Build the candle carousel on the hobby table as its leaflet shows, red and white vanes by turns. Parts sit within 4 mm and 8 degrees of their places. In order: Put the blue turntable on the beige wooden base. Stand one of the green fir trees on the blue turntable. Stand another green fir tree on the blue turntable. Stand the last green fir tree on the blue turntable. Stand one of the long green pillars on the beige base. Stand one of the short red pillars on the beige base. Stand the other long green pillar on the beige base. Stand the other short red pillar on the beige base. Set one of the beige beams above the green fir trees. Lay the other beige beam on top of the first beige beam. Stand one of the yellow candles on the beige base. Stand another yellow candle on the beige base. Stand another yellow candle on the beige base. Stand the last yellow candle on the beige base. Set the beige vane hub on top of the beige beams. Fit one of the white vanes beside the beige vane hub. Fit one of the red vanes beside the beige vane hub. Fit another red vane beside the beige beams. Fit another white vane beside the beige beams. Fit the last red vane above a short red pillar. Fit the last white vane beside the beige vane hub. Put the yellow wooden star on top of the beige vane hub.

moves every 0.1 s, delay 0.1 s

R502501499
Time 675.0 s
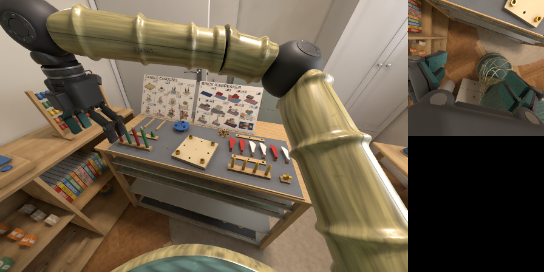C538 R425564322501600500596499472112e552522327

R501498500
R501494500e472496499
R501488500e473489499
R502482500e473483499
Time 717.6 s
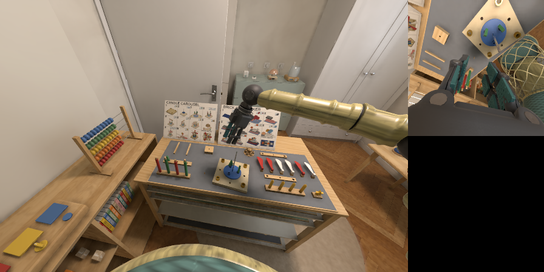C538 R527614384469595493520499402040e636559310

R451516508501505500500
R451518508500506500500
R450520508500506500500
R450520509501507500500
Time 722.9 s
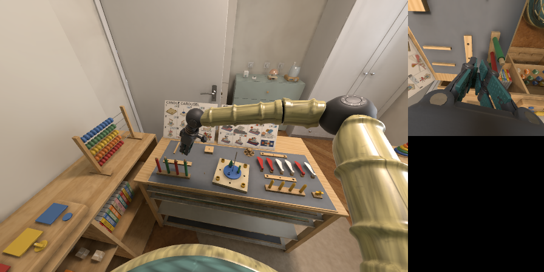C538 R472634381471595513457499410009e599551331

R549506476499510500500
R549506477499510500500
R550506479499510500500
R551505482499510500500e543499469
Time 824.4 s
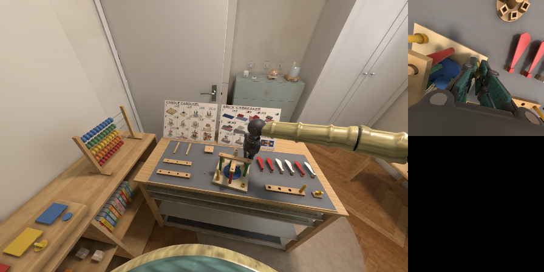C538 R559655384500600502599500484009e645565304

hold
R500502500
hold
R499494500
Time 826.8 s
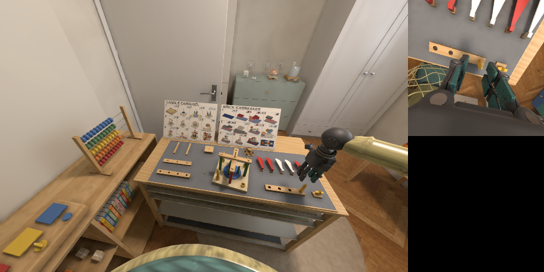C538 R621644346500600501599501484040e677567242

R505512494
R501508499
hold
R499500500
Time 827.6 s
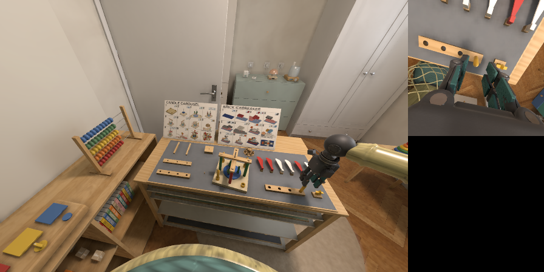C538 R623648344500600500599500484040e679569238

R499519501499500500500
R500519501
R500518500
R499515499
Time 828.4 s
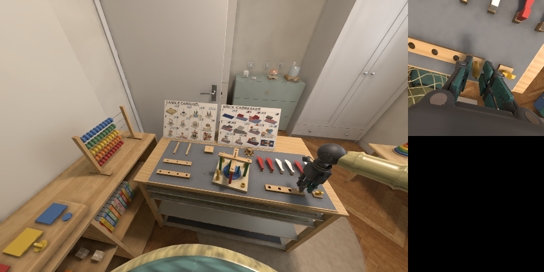C538 R623661344500600499599500484026e678572241

R500500500500500500482
hold
hold
hold
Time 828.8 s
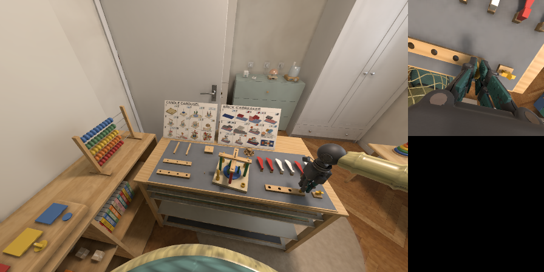C538 R623661344500600500599500484009e678572241

R499498500
R499492500
R498485500
R494475500
R488468501e499492501
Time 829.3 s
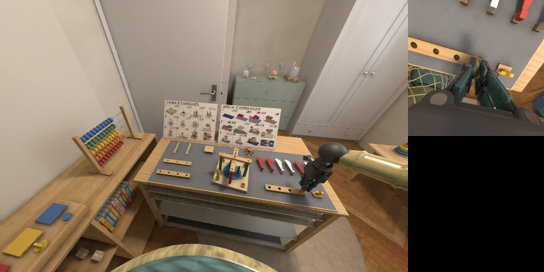C538 R623658344500600500599500484009e678571241

R474469502e497492510
R461474504
R452480506
R448487505
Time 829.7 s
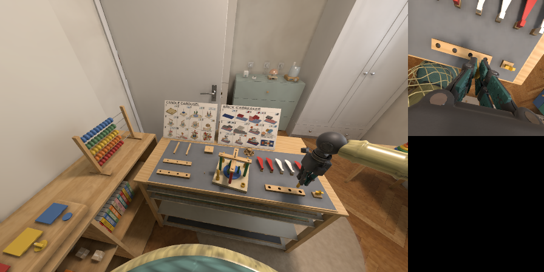C538 R613645345500600500599500484009e677567245

R446492504
R446495505500500500500e486492538
R446496506e483494541
R445498506e481493542
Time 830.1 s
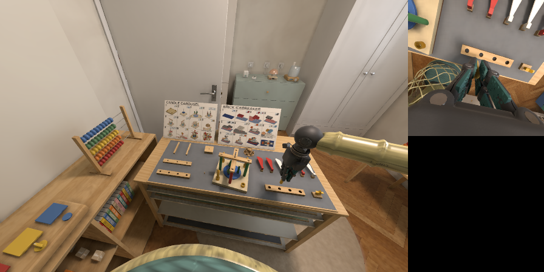C538 R590641347501600500599499484009e671562261

R445499505e478494543
R446500504
R450501504
R454504504
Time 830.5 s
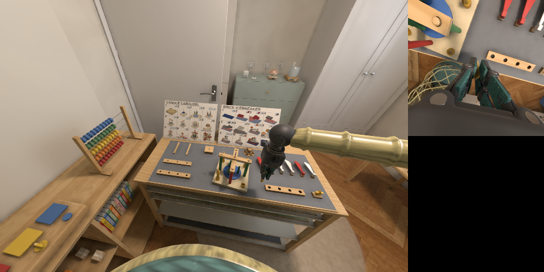C538 R567641349501600500599499484009e662559279

R462507504
R472510503
R485511501
R494510500e498508505
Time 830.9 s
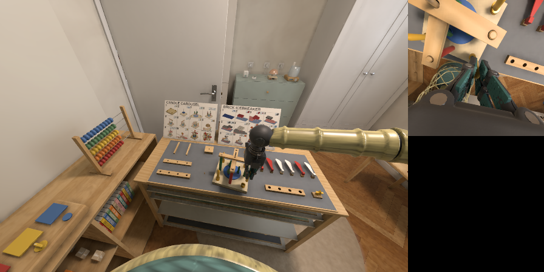C538 R551643351501600499599499484009e652558293

R498506500
hold
hold
hold
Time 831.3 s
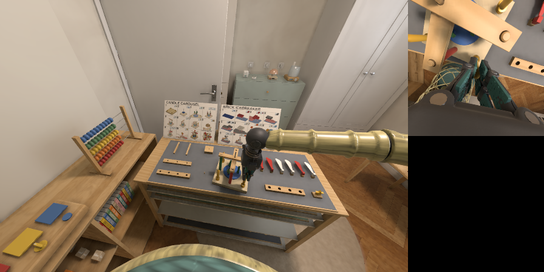C538 R548646351500600500599500484009e651560295

R500503500
R500508500
R500511500
R500511500
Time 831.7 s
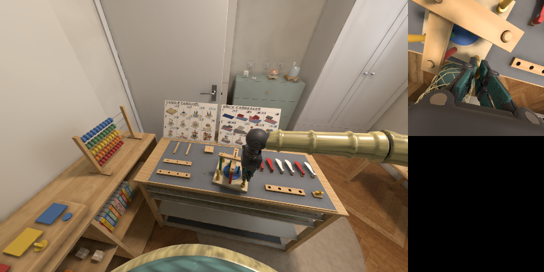C538 R548648351500600500599500484009e651560295

R500509500
R500507500
R500507500
R500507500
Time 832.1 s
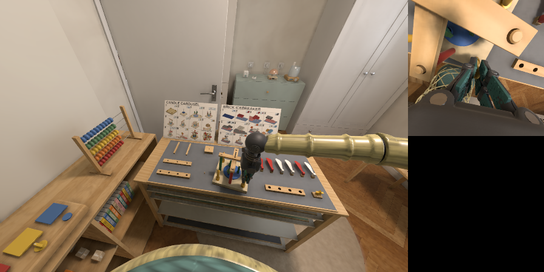C538 R549652351500600500599500484009e651562296

R499506500
R499506500
hold
hold
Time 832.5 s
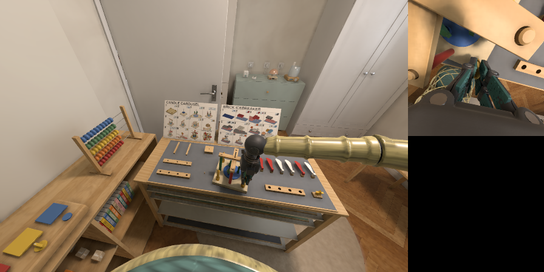C538 R548655351500600500599500484009e651564296

R500501500500500499513
hold
hold
R500500500
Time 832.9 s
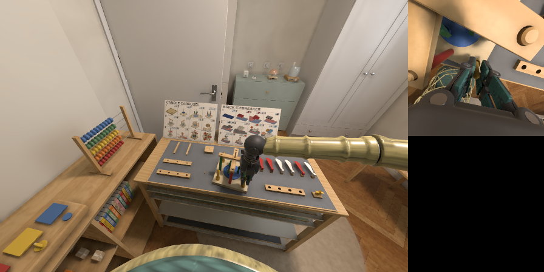C538 R548655351501600500599499484021e650563297

R500498500
R500490500
R500479500e503492495
R499465499e503486493
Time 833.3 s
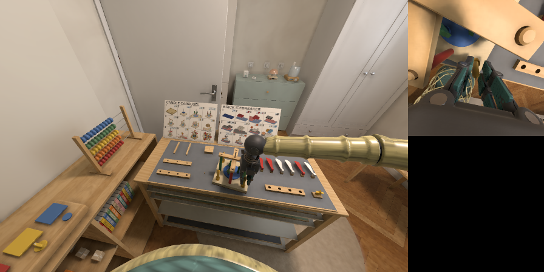C538 R548655351501600500599499484022e650563296

R500455500
R501454505
R504460511500500500528
R509471523
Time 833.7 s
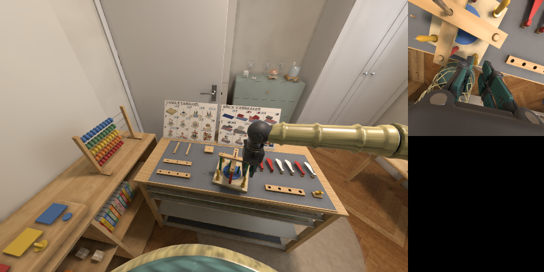C538 R549636352501600500599499484022e651554293

R514481535
R517492544e495504508
R518501548
R519508549500500500500
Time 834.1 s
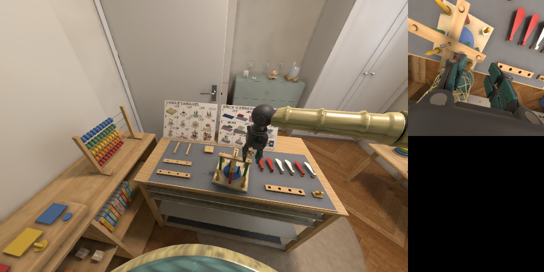C538 R554627365501600500599499484050e650552294

R519511550
R519514549
R519515549
R519517548
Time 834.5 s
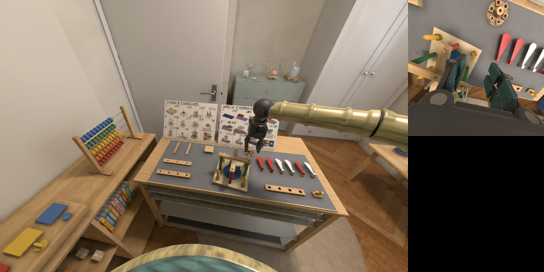C538 R563631387500600499599500484050e645556301

R518519547e486519519
R518524545e485520519
R517529542501500500500
R513533535
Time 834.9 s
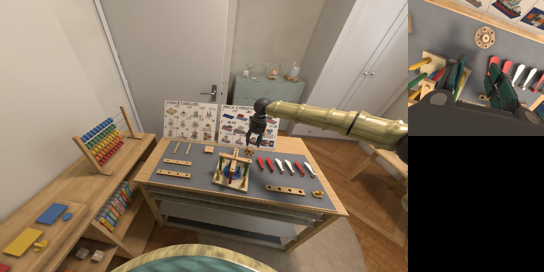C538 R570638405500600499599500484050e638563309

R510535527
R506534517
R503530509
R501523503
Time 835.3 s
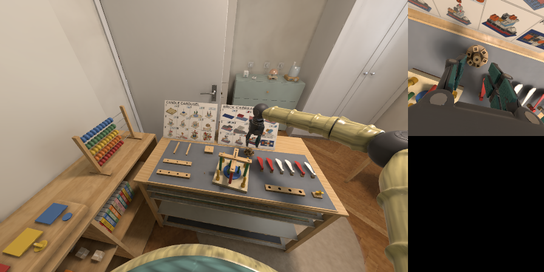C538 R575654419500600499599500484050e632571316

R500514500
R499507499
hold
hold
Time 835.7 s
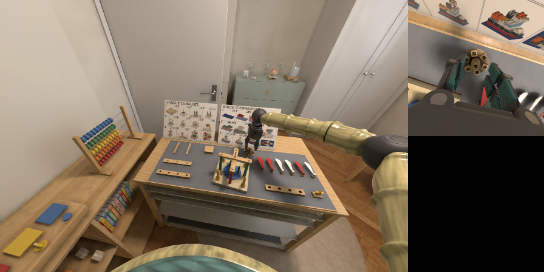C538 R576660420500600499599500484050e631575317

hold
R500504500501500500484
R499508501
R499512500
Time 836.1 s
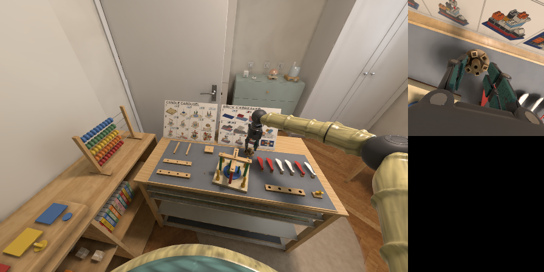C538 R575662420500600500599500484036e632575317

R500512500
R500511500
R500508500
R499506500
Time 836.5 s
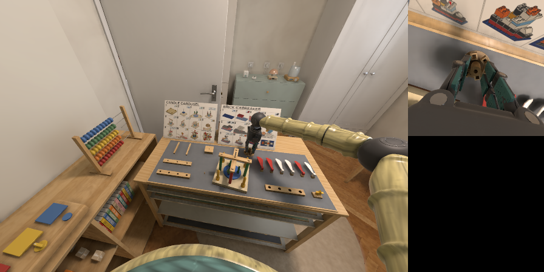C538 R575667420500600500599500484034e631577317

R499504500
hold
hold
R500499500500500500477
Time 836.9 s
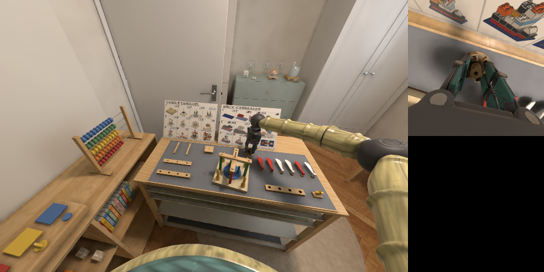C538 R575668420500600500599500484034e631578317

hold
hold
hold
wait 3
R499490499
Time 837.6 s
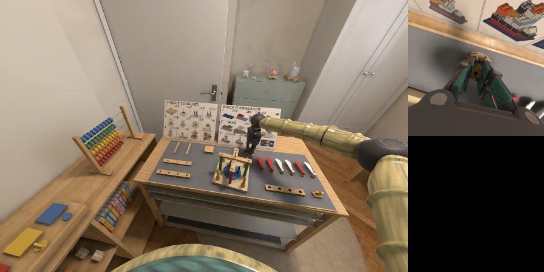C538 R575668420500600500599500484019e631578317

R499478499500499500500
R500462500500497500500
R499453499500496500500
R495448494500494500500
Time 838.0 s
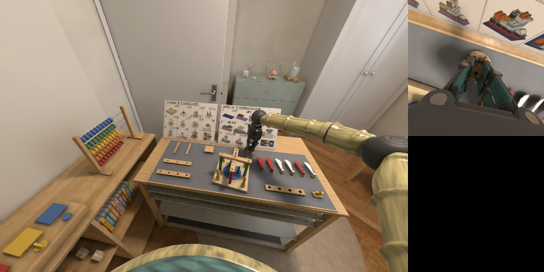C538 R575659420500600501599500486019e632574316

R490449487499492500500e505477493
R483453480499491500500e506478491
R477459473499490500500e507480490
R473465468499490500500e506479490
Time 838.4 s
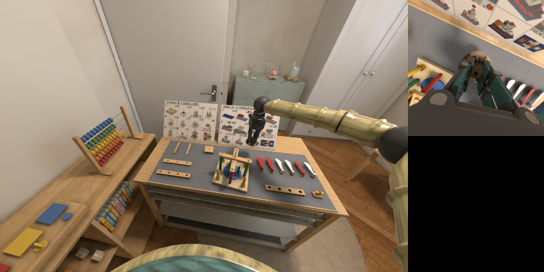C538 R571638415500600501600500497019e634563313

R471470465499490500500e506481490
R469474463499489500500e505484491
R468477461499489500500e503486493
R467479460499490500500e502487494
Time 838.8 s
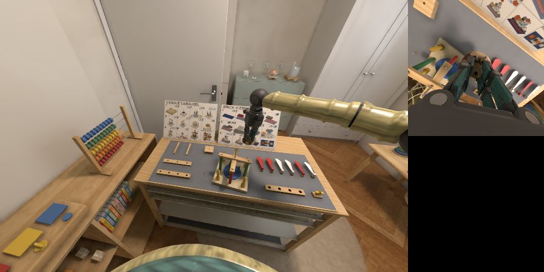C538 R559624400500600501599500513019e637555308

R467481461499491500500
R469483462499493500500
R471487465499494500500
R475493470499496500500
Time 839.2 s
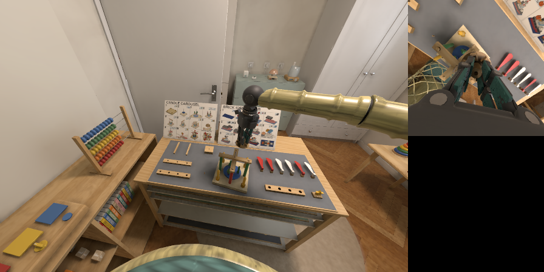C538 R546616383501600501597499526019e638549306

R480500477499497500500
R487506486
R494509494
R498507498499500501500
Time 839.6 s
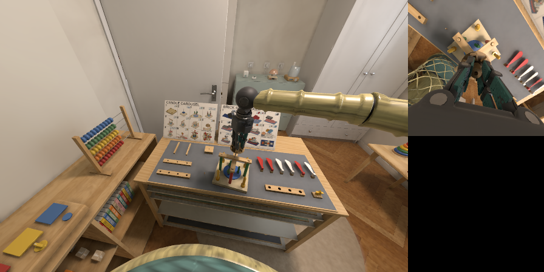C538 R538615373501600500595499530019e637546306

hold
hold
hold
R500502501500501500500
R500505501
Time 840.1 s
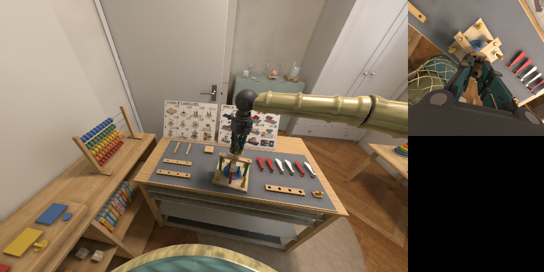C538 R537616373500600499595500530019e637547306

R500507501
R500507500501500500500
R500508500
R500508500
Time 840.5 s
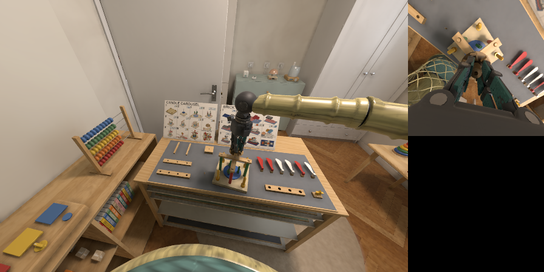C538 R537619373500600500596500529019e637548306

R500508500
R500508500
R499508500
R499507500
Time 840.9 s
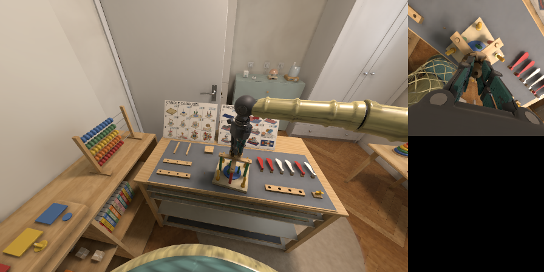C538 R537623373500600500596500529019e637550307

R500504500
R500502500
hold
hold
hold
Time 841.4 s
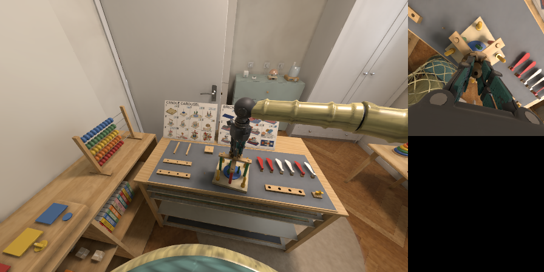C538 R537624373500600500596500529019e637551307

R500502500500500500511
hold
hold
hold
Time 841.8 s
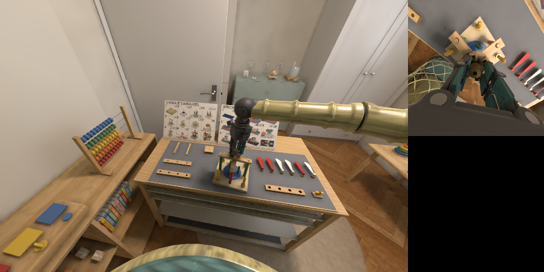C538 R537625373500600500596500530030e637551307

R500495500
R500486500
R503477500500501500500e503494495
R510474500e508493490
R523482502502503501500
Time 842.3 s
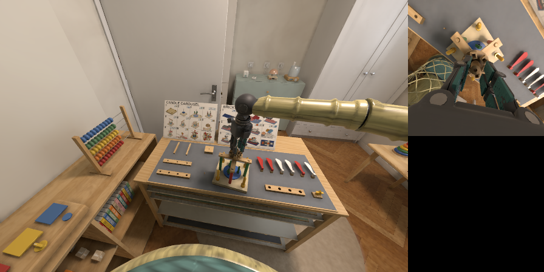C538 R538619373500600500596500529030e638549306

R537494503503504501500
R546507503504506501500
R549516505505507501500
R549522505505508501512
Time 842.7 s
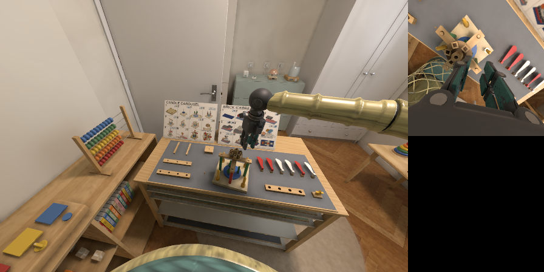C538 R552616375499600504597500523030e647549296

R548525504506509501500
R548526503507510500500e526519469
R548525504507510500500e524520470
R547525505507510500500e521518471
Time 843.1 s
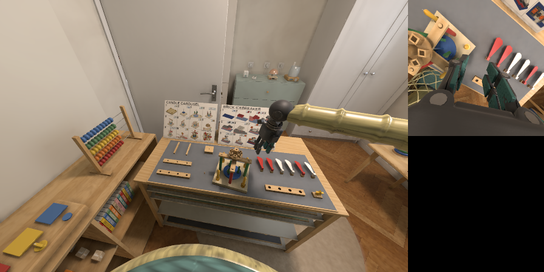C538 R574626376498599513599500510042e659556283

R547526504507510500500e519517471
R547528503507510499500e517516472
R546529504507509499500e515516474
R542530504506507499500e513517477
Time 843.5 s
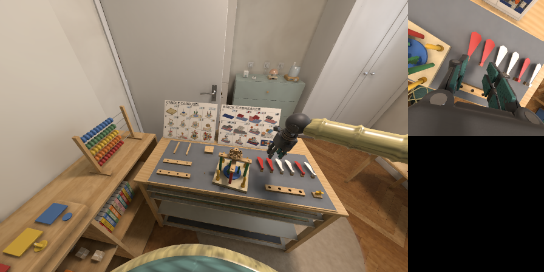C538 R594638378501597523600500495042e667564271

R537530504504506499500e509518484
R530530503503505499500e506514489
R521528502503504499500e505512491
R512522501
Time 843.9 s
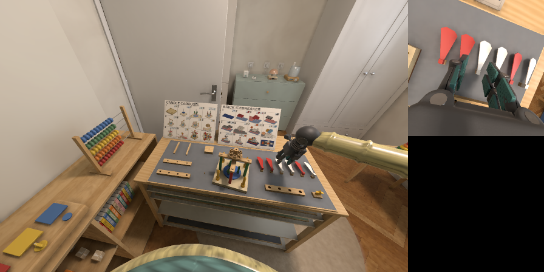C538 R611652380504596529599500486042e671571263

R504516500
R500510500
hold
hold
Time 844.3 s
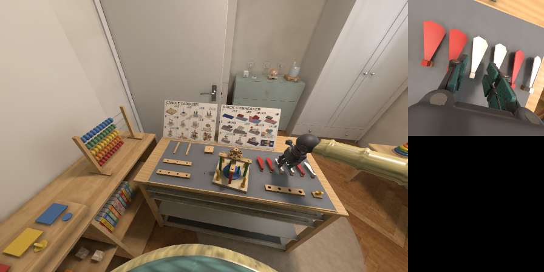C538 R614659380505595531599500484042e672574262

hold
hold
R499503500500500500482
R499507500499500501500
R499510500
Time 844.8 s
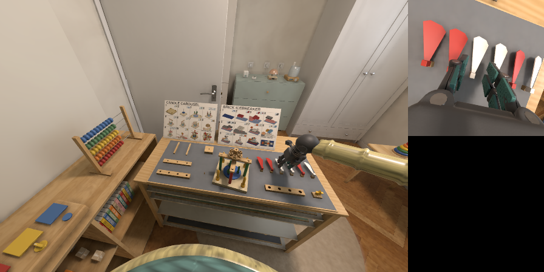C538 R614660380505595531599500484040e672575263

R499511500
R500509500
R500507500
R500504500
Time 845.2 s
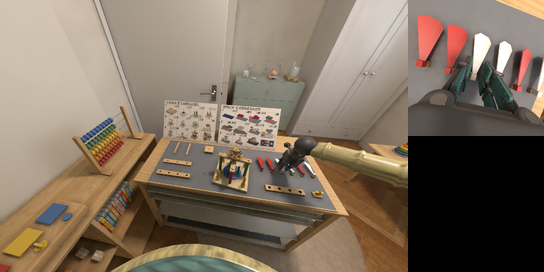C538 R614665380504595530599501484024e672576264

R499502501
R500501501
R500500500500499500483
hold
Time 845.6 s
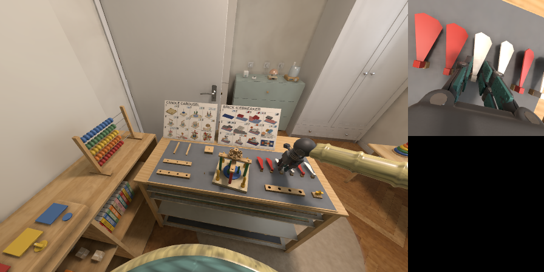C538 R614666381504595530599501484024e671577264

hold
hold
R499496500
R499490500
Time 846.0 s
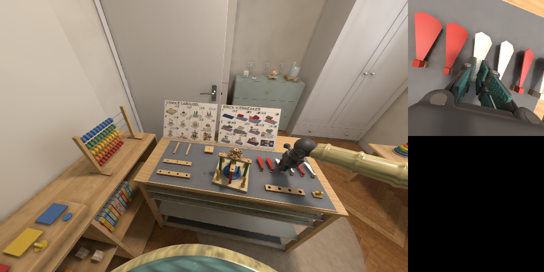C538 R614666380504595530599501485011e672577264

R496480500
R491470501500498500500e499491500
R481463504500496500500e497490505
R471462506500493500500
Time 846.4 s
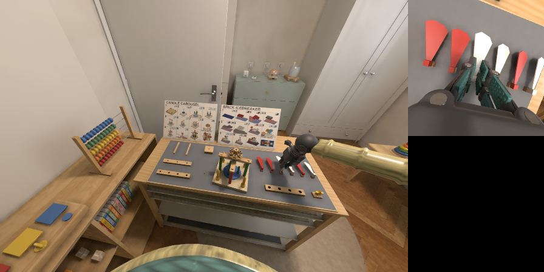C538 R612658381504595530599501486011e671573263

R464464507501491500500
R460466508501489500500
R458468508501487500500
R456470509501486500500e488488521
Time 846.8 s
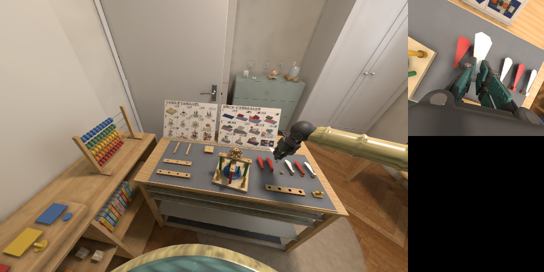C538 R600644383501595532600501496011e668567269

R456471509501485500500e487490522
R456471509501484500500e486489522
R455471508501484500500
R455472506502484501500
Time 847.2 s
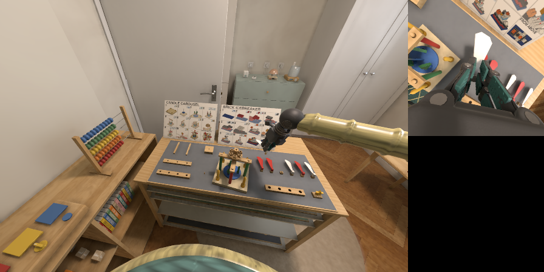C538 R579629387493594532598500521011e663561279

R455472504502484501500
R455472502501485501500
R455471499501485501500e484490519
R455472495501486501500e485490517
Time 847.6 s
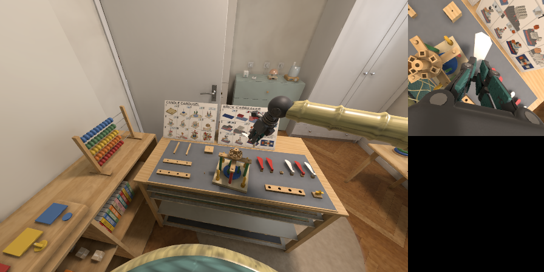C538 R560617389485594531590500543011e655555288

R457474491501487501500e485490516
R460476487501489500500e487490513
R464485486500491500500
R469496487500494501500
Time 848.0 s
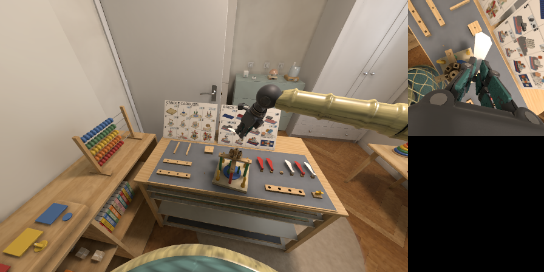C538 R541606385478593529580500560011e649551294

R477508491500496501500
R486519494500496501500
R493521497
R498516499
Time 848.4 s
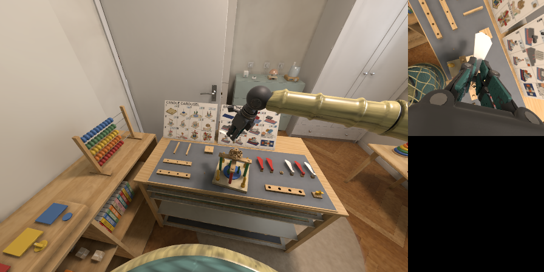C538 R531608381476593527575500566011e646551299

R500510499
hold
hold
hold
